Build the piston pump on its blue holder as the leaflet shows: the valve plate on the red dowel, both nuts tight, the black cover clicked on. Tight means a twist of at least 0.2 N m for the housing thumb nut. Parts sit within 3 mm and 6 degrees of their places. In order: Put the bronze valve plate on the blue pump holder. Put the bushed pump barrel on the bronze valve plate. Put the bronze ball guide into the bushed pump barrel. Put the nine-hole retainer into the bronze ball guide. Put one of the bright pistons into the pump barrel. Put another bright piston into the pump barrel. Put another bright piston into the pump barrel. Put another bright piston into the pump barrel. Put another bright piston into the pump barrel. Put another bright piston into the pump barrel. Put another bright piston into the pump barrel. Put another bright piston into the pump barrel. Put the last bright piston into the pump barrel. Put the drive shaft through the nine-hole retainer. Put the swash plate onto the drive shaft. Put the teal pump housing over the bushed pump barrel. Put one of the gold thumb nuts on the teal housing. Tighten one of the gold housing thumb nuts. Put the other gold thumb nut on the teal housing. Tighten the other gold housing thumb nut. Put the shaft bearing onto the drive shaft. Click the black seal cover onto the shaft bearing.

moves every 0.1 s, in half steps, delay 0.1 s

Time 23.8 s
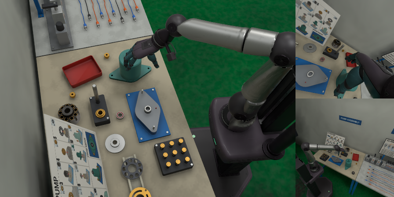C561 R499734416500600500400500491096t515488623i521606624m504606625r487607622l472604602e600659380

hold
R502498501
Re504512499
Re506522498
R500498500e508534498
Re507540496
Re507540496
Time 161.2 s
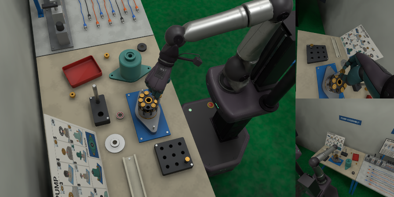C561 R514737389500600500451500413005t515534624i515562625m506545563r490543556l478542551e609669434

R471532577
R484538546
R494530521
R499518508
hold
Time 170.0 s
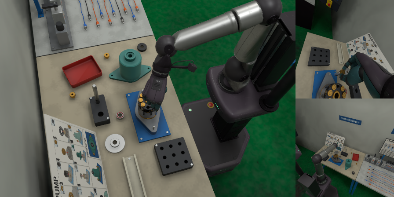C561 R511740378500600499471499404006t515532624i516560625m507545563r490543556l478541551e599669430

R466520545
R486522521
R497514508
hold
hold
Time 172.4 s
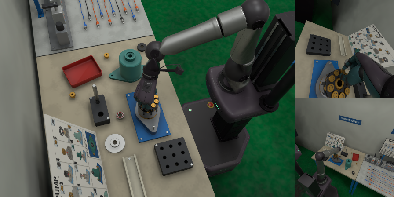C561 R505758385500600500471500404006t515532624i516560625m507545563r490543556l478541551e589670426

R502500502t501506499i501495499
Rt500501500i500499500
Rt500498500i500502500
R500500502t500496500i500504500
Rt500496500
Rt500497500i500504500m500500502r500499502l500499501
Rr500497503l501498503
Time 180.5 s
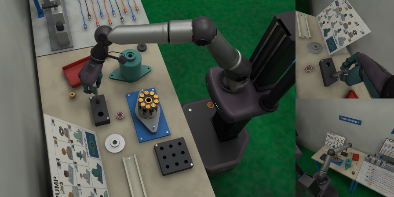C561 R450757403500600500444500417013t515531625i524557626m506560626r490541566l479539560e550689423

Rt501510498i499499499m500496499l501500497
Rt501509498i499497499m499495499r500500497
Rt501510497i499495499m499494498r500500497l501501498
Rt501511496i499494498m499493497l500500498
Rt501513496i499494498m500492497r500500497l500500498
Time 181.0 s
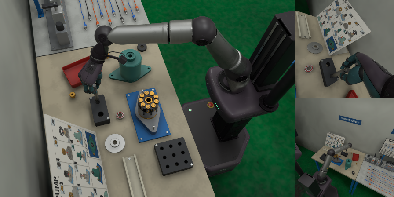C561 R450757403500600500444500417009t515534624i524558625m506559625r490541561l479540556e550689423

Rr500500497l500500498
Rl500501498
Rr500501497l500501498
R502490502
R502476502i499494498l500501498
R502454502t501514496r499501499
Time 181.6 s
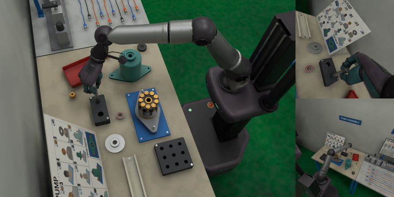C561 R451757403500600500444500417009t515534624i524557625m506559626r490541557l479541552e550689423

R502432502t501516495i498493498m499491496l500501499
R512414499t501517494i498493497r499501499
R528406497m499490495r500501499
R552404493i499492497
R573410489
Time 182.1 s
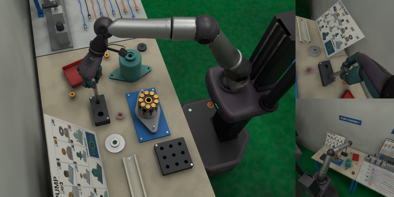C561 R452744403500600500444500417008t516535624i523557625m506558626r490542556l478542551e552687424

R591418485
R599426485
R605432484500500498500
R609438484
R611444483
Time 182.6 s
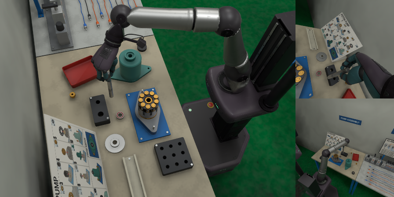C561 R469728400500600500444500417008t516535624i524557625m505558625r490543556l478542551e570676424

R613448483
R615454485
R617460483
R613474485
R599494487t500516494
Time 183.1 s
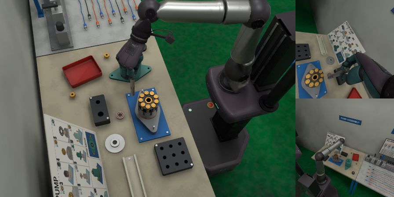C561 R492718396500600500444500417008t516535624i524557625m505558625r490543556l478542551e592670428

R575510491
R544520494
R522518498
R508512501
hold
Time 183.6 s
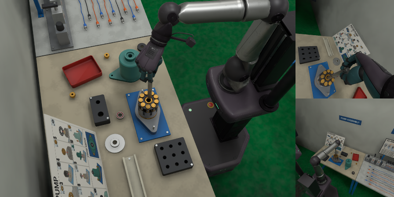C561 R506720394500600500444500417008t516535624i524557625m505558625r490543556l478542551e606669432

hold
hold
hold
hold
Rt499516494
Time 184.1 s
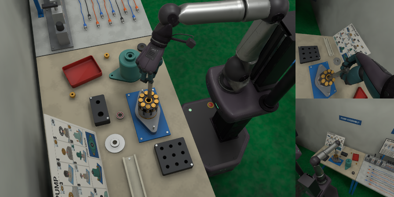C561 R506721394500600500444500417008t516535624i524557625m505558625r490543556l478542551e606669432

hold
hold
hold
hold
hold
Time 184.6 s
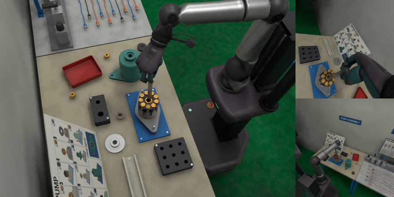C561 R506721394501600500444500417008t515535624i524556625m505558625r490543556l478542551e606669432

R502502500498500502500
R502510498496500502500
R502518498496500502500
R502522500
R502524502
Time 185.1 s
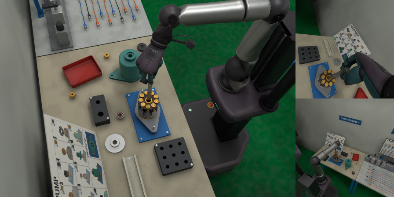C561 R506722394500600499444499417008t515535624i524556625m505558625r490543556l478542551e606669432

R502520502
R500514502
hold
hold
hold
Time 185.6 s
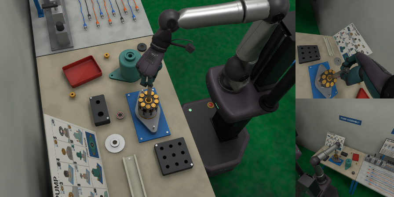C561 R506726393499600498444498417008t515535624i524556625m505558625r490543556l478542551e606669432

hold
R502508502
R502522502
R502538502t499516495m500489495
R502550502
R502554502
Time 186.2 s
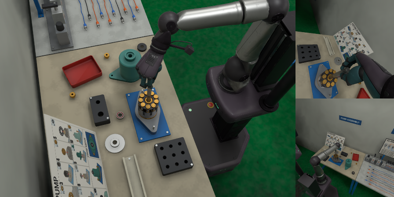C561 R506730394499600498444498417008t515535624i524556625m505558625r490543556l478542551e606669432

R502556502
R502556502
R502556504
R502546502
R502536504
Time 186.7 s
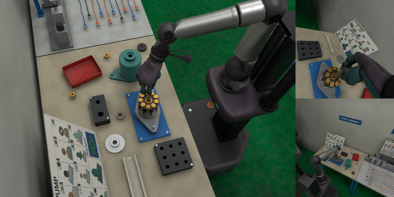C561 R506742393499600498444498417008t514534624i524556625m505558626r490543556l478542551e604669431

R502520502
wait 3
R500500502t500512496i498495498m500492496
Rt500504499i499498500m500497499
Rt500499500i500501500m500501500
R502500502t500497500i501503500m500503500
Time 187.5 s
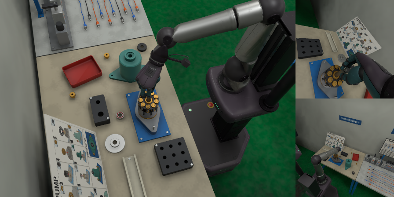C561 R506747394499600498444498417009t514533625i524556625m505559626r490543556l478542551e602669431

Rt500495500i501505500m500505500
Rt500491500i501512500m500510500r500500503l501498502
Rt500494500i500509500m501508500r500499504l500499503
Ri499506500m501504499r500498507l501498506
R502496502t501500500r500499504l500500504
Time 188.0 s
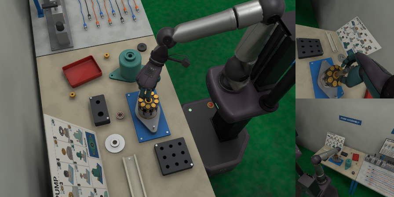C561 R506747394499600498444498417028t514525625i525568625m506569626r490542559l478541553e602669431

R502482502r500501503l500500502
R500462500r500500502l500500502
R496438496r500500502
R491424491
R476426476r500499501l500500501
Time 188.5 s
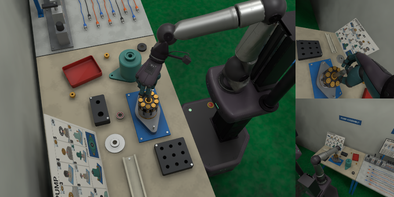C561 R506741393499600498444498417028t515525625i524568625m506569625r490541564l478540558e603669431

R464438463r500499501
R464456463r500499501
R473472470l501499501
R487484485r500500501
hold
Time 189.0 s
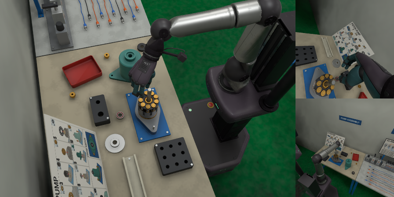C561 R500730387499600498444498417028t515525625i524568625m506569625r490540566l479539559e599669430

hold
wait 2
Rt500495501i500507502m500495498
Rt499484502i497519503m499483485
Rt500471500i497530500m499477468
Rt500469497i493528496m500482459
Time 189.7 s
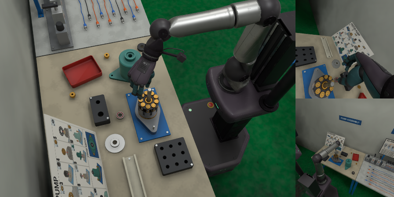C561 R499730386499600498444498417039t515515626i522582628m506556615r490540566l479539560e598669429

Ri494518496m501492470
Rm501500484
Rt500496499m500500493
Ri499500500m500500496
hold
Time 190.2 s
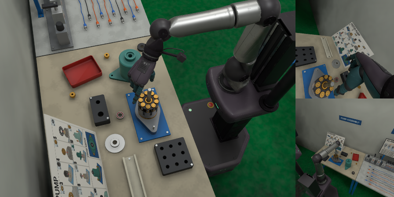C561 R499730386499600498444498417072t515488623i516606624m506544576r490540566l479539560e598669429

R500498500t500512502i499493502
R493496495498502500500t501517500i500488502
R485496485498506500500t500515498i500489501
R471508471496516502500t500510492i500489495
R460522460494528503500t501511486i500489490
R455536454492538503500t501510487i501487485
